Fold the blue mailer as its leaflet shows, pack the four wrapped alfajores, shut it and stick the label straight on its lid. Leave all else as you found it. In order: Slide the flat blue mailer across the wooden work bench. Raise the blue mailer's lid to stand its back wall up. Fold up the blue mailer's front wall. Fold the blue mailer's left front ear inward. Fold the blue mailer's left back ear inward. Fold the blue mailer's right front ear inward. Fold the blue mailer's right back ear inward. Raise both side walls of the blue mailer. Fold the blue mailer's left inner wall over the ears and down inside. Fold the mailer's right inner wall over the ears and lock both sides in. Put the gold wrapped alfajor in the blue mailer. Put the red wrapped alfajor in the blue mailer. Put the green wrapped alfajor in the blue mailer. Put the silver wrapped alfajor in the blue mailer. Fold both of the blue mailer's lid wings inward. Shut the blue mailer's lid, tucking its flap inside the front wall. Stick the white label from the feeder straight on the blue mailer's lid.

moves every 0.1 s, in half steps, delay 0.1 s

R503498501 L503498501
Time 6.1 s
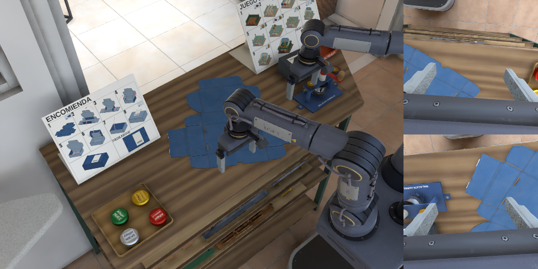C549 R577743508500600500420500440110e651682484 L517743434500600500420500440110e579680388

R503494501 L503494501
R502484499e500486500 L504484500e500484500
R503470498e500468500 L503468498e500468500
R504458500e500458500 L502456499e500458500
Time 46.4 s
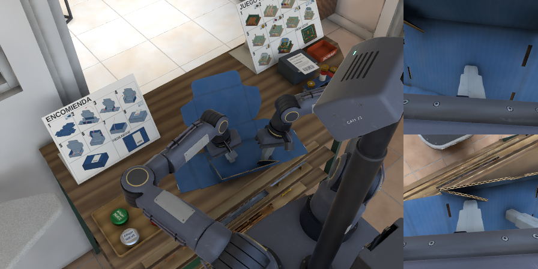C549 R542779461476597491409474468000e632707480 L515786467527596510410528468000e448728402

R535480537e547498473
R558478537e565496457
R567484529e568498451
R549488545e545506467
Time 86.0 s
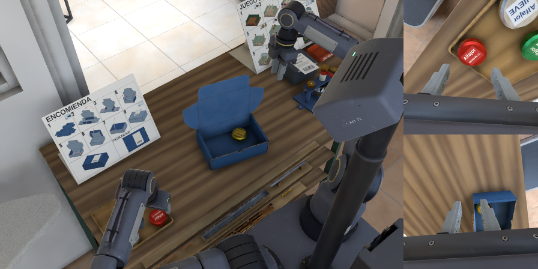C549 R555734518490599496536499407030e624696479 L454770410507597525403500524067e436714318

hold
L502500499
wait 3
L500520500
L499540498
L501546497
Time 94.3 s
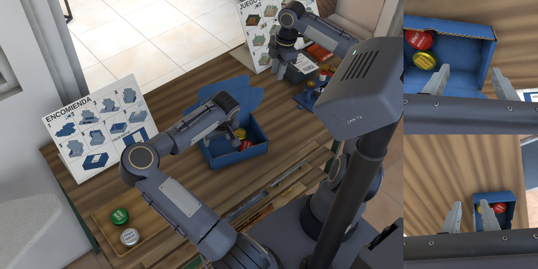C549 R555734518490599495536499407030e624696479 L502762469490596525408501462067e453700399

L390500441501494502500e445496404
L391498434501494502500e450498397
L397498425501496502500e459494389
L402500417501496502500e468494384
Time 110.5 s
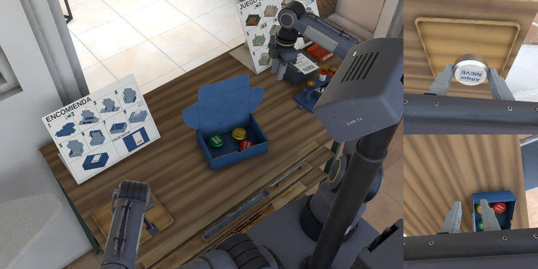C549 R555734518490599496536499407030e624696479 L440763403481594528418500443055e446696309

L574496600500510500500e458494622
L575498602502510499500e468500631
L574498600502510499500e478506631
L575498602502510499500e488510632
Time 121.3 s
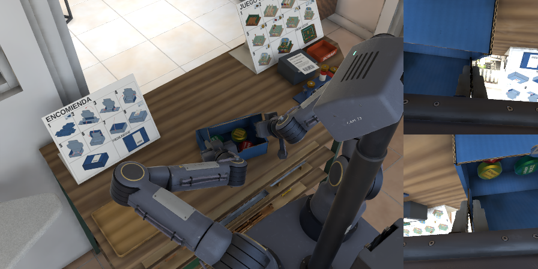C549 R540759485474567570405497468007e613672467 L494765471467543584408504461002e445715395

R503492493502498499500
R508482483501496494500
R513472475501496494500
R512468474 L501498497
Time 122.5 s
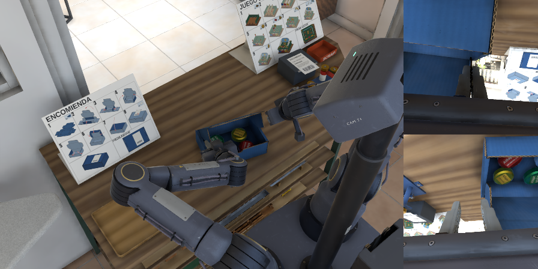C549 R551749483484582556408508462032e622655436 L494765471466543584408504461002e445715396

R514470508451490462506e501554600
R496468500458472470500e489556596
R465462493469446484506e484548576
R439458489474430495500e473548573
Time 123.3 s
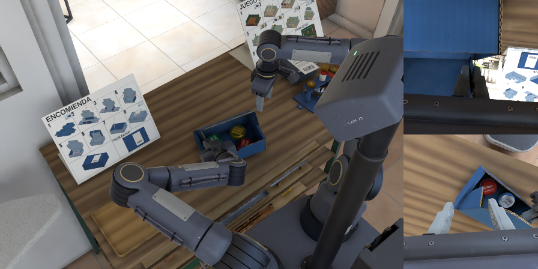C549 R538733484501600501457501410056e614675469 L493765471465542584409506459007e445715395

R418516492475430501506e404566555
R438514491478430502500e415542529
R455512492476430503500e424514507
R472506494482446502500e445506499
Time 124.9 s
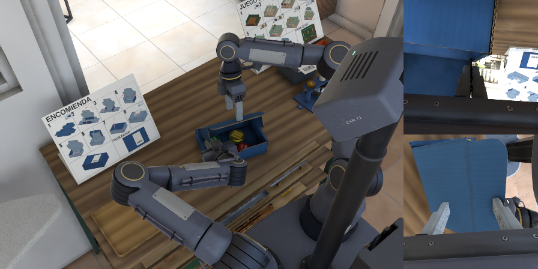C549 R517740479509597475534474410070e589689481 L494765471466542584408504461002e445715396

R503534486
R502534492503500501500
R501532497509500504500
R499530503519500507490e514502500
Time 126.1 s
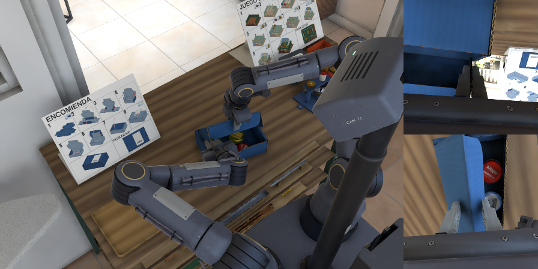C549 R517752480492598520534522409033e598681476 L494765471466543584408503460002e446715396

R499508503500500500497
R501508502
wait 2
L502496499503502501514
hold
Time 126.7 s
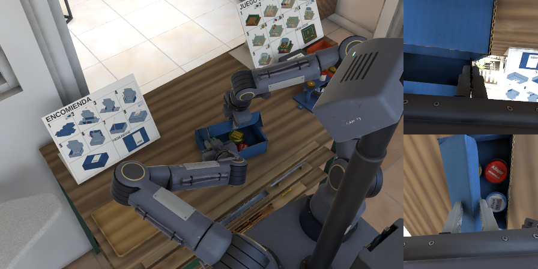C549 R516753481490596526534528410026e598680476 L494765471466543583408503461002e445715396

hold
hold
L502498496
hold
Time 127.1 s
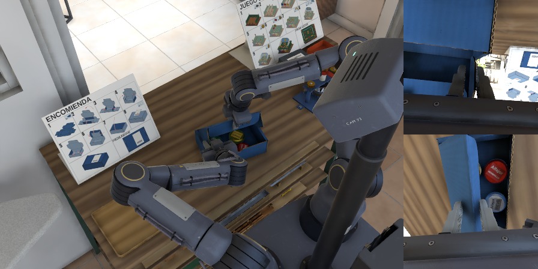C549 R516753481490596526534528410026e598680476 L495765471466542584408504461016e445715396

L502498492
L507494470498506504500
L513488449496510505500
L518482437498506504500
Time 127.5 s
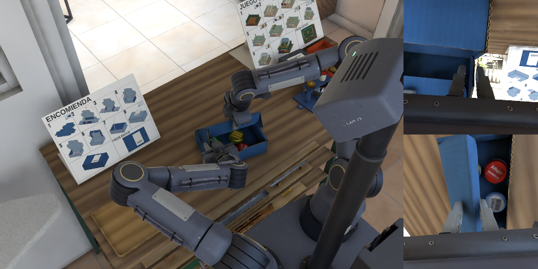C549 R516753481490596526534528410026e598681476 L496764467468543585407502464016e445714395

R502506499503502501500 L513480438
R504512495512502504500 L487486452
R507520489524500509500 L458490467
R508528483532500510500 L453486477
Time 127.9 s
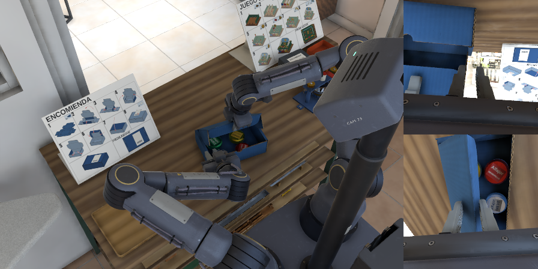C549 R516755480488594532532534412026e598680475 L495761455469543585406501465016e443709390

R507532481536500513503e478492495 L458480486
R507534481533500512500 L458474489
R507532481527500509513 L458472489
R507528481515500505500 L465476489
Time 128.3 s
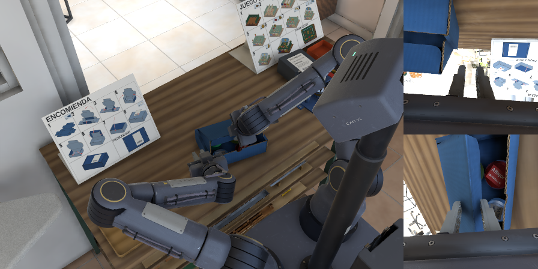C549 R518761477481583552529556422030e594677473 L486757453469543585406501465016e438703375

R508524483503500501510 L474482493
R508518483489500497500 L488490496
R506510487482500494500
R504504491488500496500
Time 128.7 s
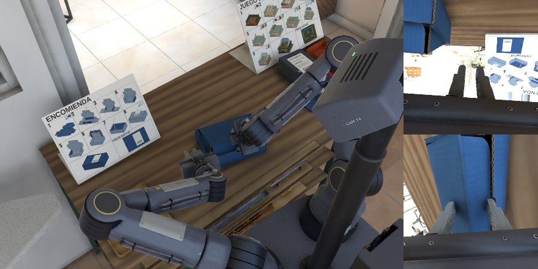C549 R519766473480582554528558423051e590679475 L480753451469543585406501465016e437698364

R501500494494500499500
hold
hold
hold
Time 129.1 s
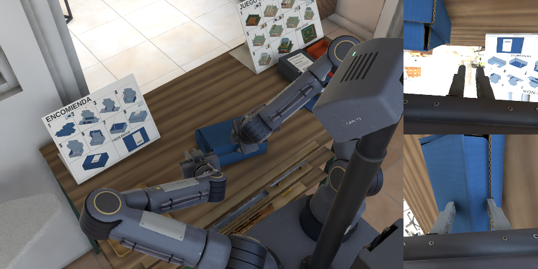C549 R519766473481584551529554421051e591679475 L480753451469543585406501465016e437698364

R502500499500500500497
R502500499500500500496 L502498499
R502500499500500500509
hold
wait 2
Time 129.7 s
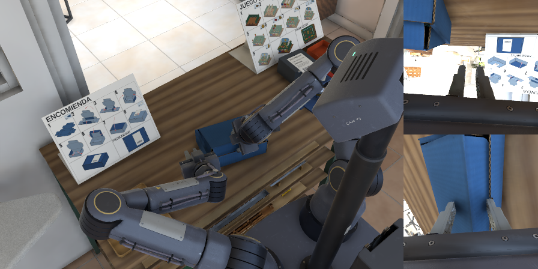C549 R519766473481584551529554421050e591679475 L480753451469543585406501465016e437698364

hold
hold
R503500498472500489508e521510508
R505500492444500478510
R505500490439498477500 L503500501
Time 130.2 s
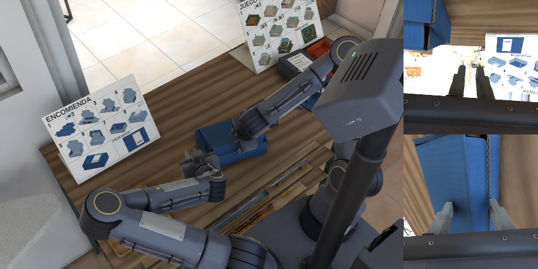C549 R520766472486591539531541414060e593680475 L480753451469543585406501465016e437698364

R504504488445498480500e509546530
R503512489458500486500e500548531
R502516492473500491500
R503518493485500495500
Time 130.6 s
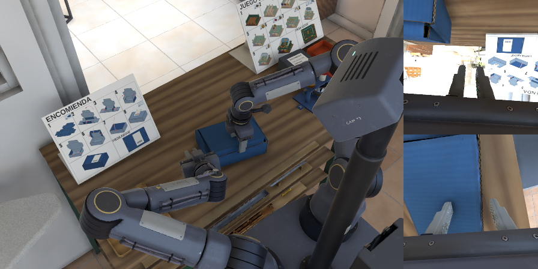C549 R520767471498600506535507406060e596687480 L480753451469543585406501465016e437698365

R502518496
R502518496
R501512497
R501508497
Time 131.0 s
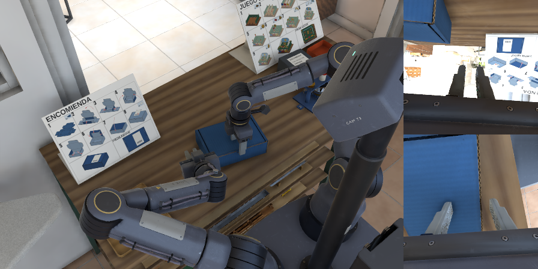C549 R520771470500600500535500406060e595691482 L480753451469543585406501465016e437698365

hold
hold
hold
R502488496500510500496 L502498511492502476503
R503472498500524500492 L503498524486502450504e493494448
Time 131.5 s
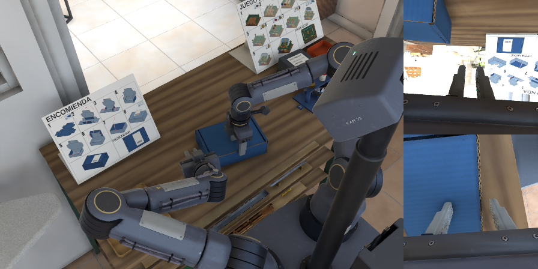C549 R520771470500600500535500406060e595691482 L480753451469543585406501465016e437698365

R510454496500542500500 L504494537486502440500
R520444495500556500488 L508492547485502438506
R537442491500562500500e540452466 L508490551485502438500
R555446490500564500496e555450459 L508490551485502438500
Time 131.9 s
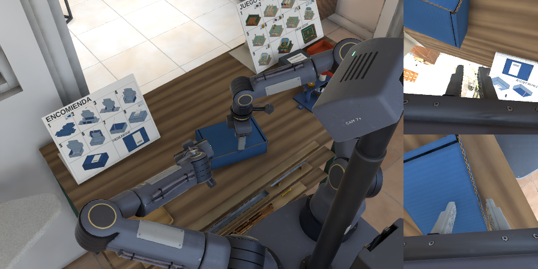C549 R522763470500600500506500400048e598683478 L481753459491560579413534465022e436697357

R567456487499564498500e563446449 L507492552486502440500e488534515
R573466485500564500495e564444439 L507492552486502440504e481564526
R575470484500564500500 L508494551485502438500e478588533
R573472485497562499496 L508494547486502440500e484600538
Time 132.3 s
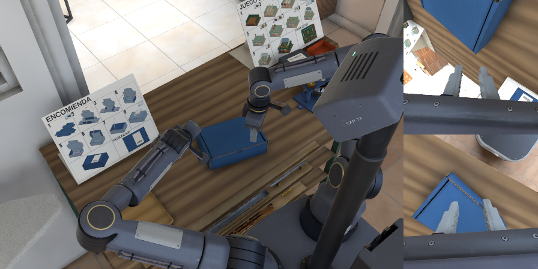C549 R536753467500600500458500409039e611671466 L482751471522565573436566460026e433704360

R563474487497562499500 L509494549486502440500e492608547
R548480489500558500500 L509494549487502442504
R526490493500536500500 L506496541486502443500
R511496498 L506496532487502445500
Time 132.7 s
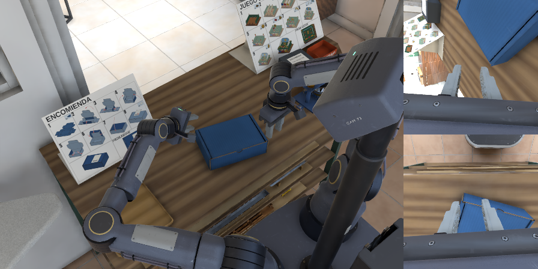C549 R548748465500600500425499433035e620660448 L483750481547558566465582454030e432726369

L504496518492502465500
hold
R502498496
hold
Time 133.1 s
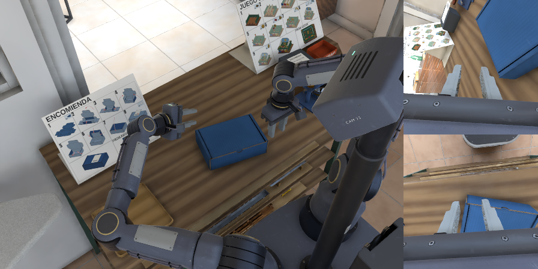C549 R550747465500600499419499442035e621659446 L484749487565544561491585448030e433736375

hold
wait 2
R503498501
hold
hold
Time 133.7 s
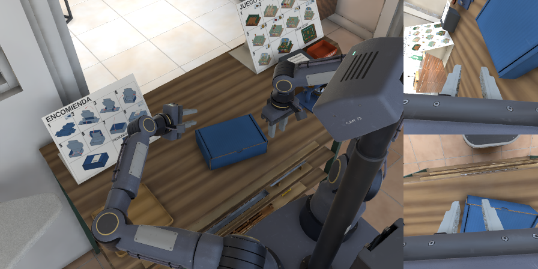C549 R550747465500600500419499442035e621659446 L484749487565545562491585448030e433736374

hold
Le499490498
Le496454498
Le498430497
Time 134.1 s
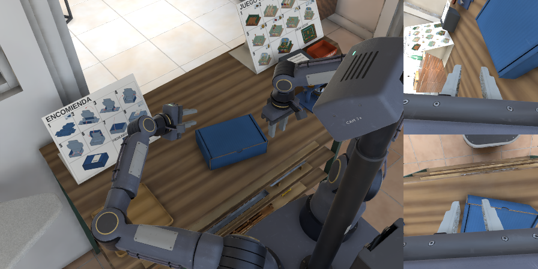C549 R550747465500600500419499442035e621659446 L484749487565544562491585448030e433735374

Le502424499
Le507428503
Le509436504
Le513438506
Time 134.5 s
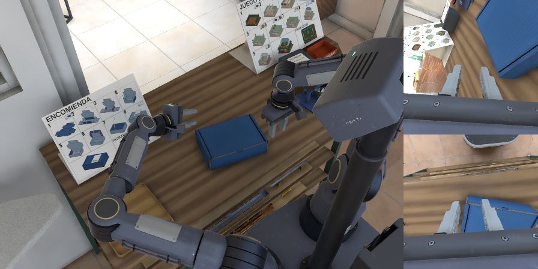C549 R550747465500600500419499442035e621659446 L484749487565545562491585448030e433719373

Le517436508
Le518444510
Le522444512
L501500497499500498500e525446513
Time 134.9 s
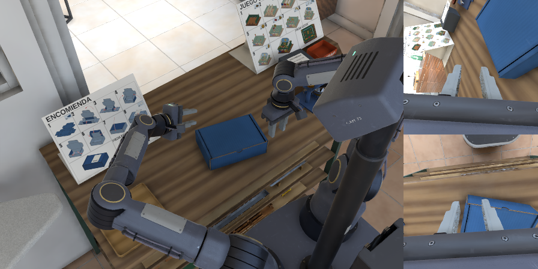C549 R550747465500600500419499442035e621659446 L484749487565544562491585448030e437706375

Le527448516
Le529450517
Le532454518
Le534456521
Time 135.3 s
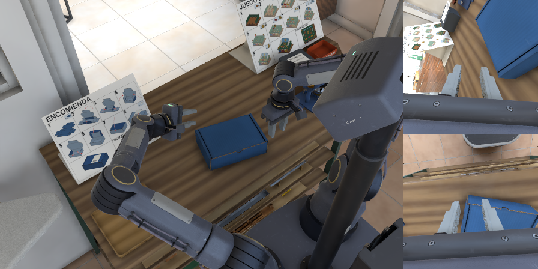C549 R550747465500600500419499442035e621659446 L484750487565544562492585448030e442694378

Le537456522
Le539460525
Le538466523
hold
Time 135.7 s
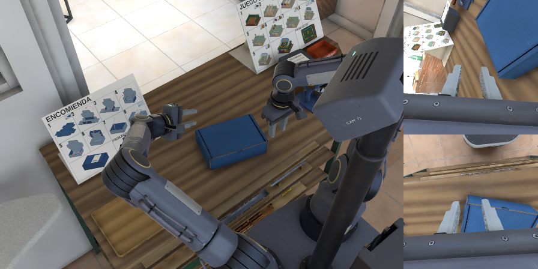C549 R550747465500600500419499442035e621659446 L484750487565544562492585448030e450685382

hold
L499498498
hold
hold
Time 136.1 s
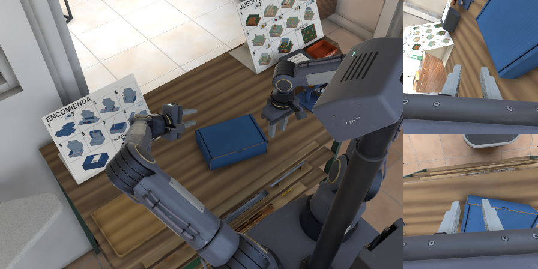C549 R550747465500600500419499442035e621659446 L484749487565544562492585448030e453682384

B500497500
B500489500
B500477500
B499464501
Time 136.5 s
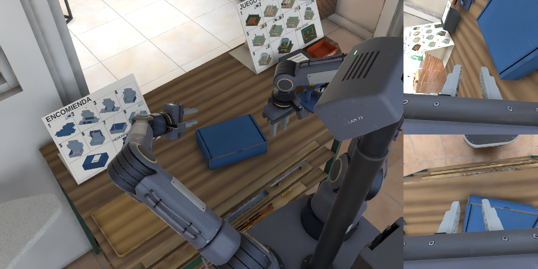C549 R552747466500600500419500442035e622659447 L486749488565544562492585448030e454682385

B499454501
B499446501
B499440500
B498437500
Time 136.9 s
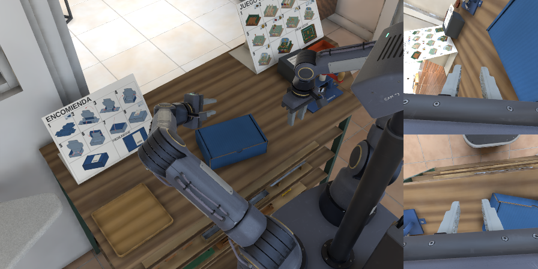C549 R570747479500600500419500442035e638659458 L503749501565544562492585448030e470682396

R503500498 B499437501
B499439501
B499443501
B499449500
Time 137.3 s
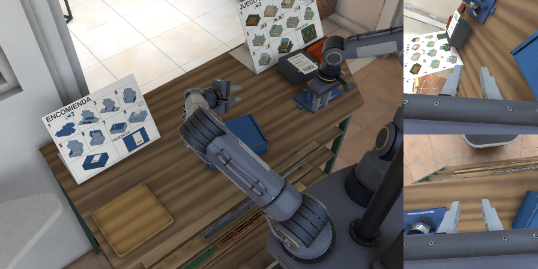C549 R590747493500600499419499441035e660659474 L523749515565544562492585448030e493682411

B499458500
B499469500
B500480501
B500492500
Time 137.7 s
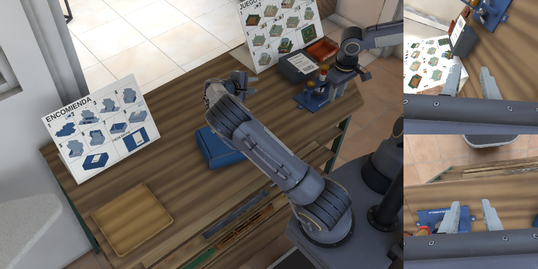C549 R606747503499600499419499441035e676659485 L539749525565544562492585448030e508683422

hold
hold
hold
hold
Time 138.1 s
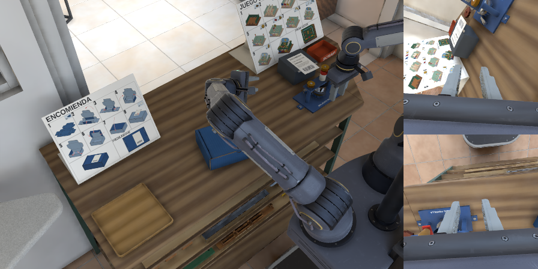C549 R607747504500600500419499441035e677659486 L540749526565544562492585448030e510683423

hold
hold
hold
L524502509502500499500
L551508522505500497500
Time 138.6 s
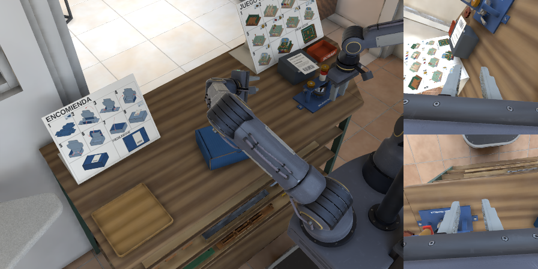C549 R607747504500600500419499441035e678659486 L540749526565544562492585448030e510682423

L582514536504500495500
L601518545504500495500
L611524554505500497500
L609528557505500497500
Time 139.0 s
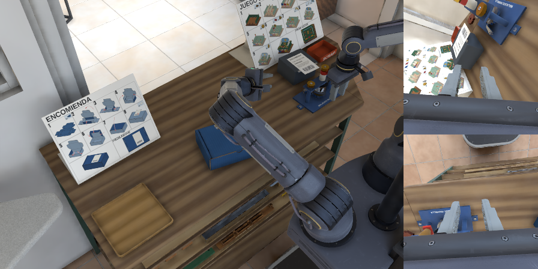C549 R607747504500600500419499441035e678659486 L557752534566540563495587450030e512687431

L604534560505500497500
L594540560505500497500
L574538551504500495500
L553530540504498495500
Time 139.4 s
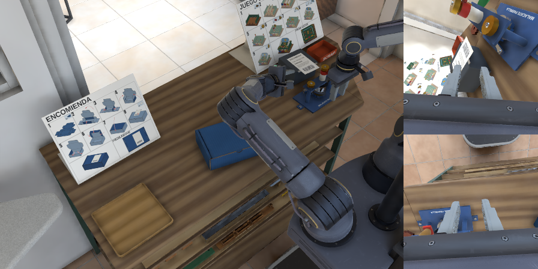C549 R607747504500600500419499441035e678659486 L579760548568537564497588453030e518699446

L531522528505498497500
L522518520505500497500
L511508510
L503500501502500499500
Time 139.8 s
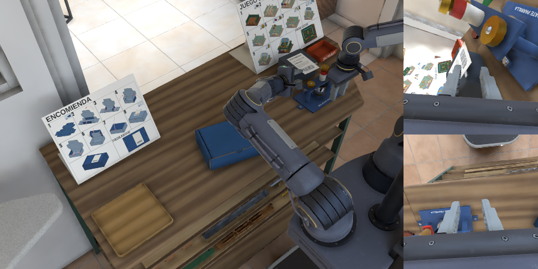C549 R607747504500600500419499441035e678659486 L587766555568533565500590456030e521709453

hold
hold
hold
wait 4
L511500507504500495500
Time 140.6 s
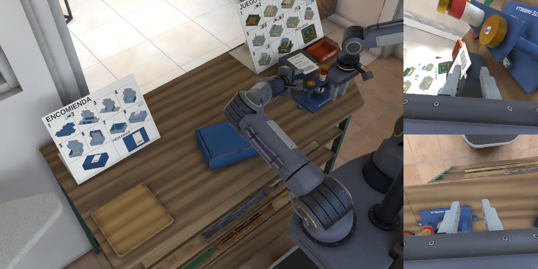C549 R607747504500600499419499441035e678659486 L588766555568532565500590456030e521710453

L522502517507500489500
L527502521508500486500
L524500520509500485500
L519498516510500486500
